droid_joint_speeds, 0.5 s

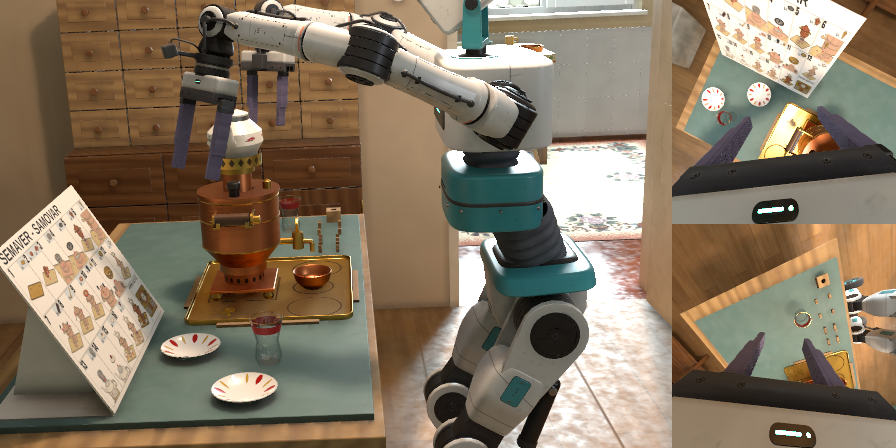R joints 119 51 -105 73 -70 97 -38, 532 -355 287, 7 12 -99, -86 50 0, 71. L joints 121 28 -109 65 100 -92 -112, 611 265 313, 23 16 -96, 58 -81 0, 122. Torso joints 330. Base. Camera 328 1913 675, 2 -96 -28, -100 -1 -4

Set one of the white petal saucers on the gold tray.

[0.00, 0.00, 0.00, 0.00, 0.00, 0.00, 0.00, 0.45, -0.40, 0.14, -0.07, -0.17, 0.04, 0.25, -0.15, 0.04, -0.001, 0.000, 0.000, 0.000]
